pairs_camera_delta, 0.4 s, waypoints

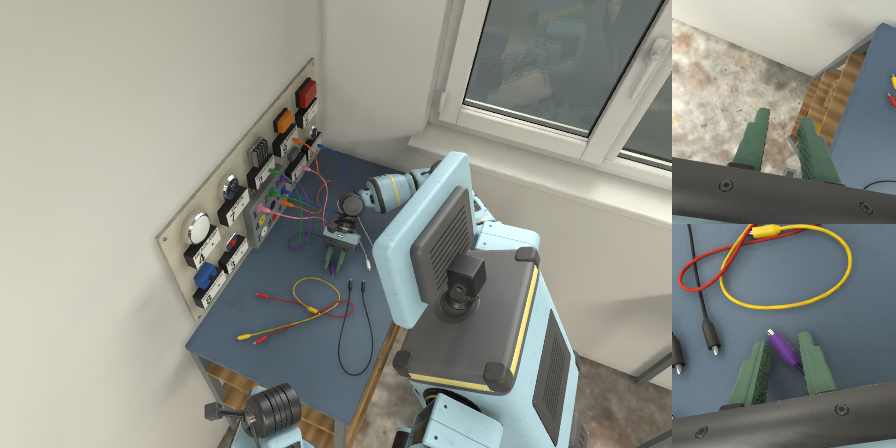R -10 137 1509, -27 95 13, -93 -30 21, 28. L -189 407 936, -42 49 76, 25 -74 62, 28. Base. Camera 1279, 1 -63 -78

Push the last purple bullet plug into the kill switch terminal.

R: position x=+0 y=+0 z=+1 rotation rx=+0.0 ry=+0.0 rz=+0.1 grip=-28 | L: position x=+0 y=+0 z=+0 | base forward=+0 left=+0 turn_left=+0.0
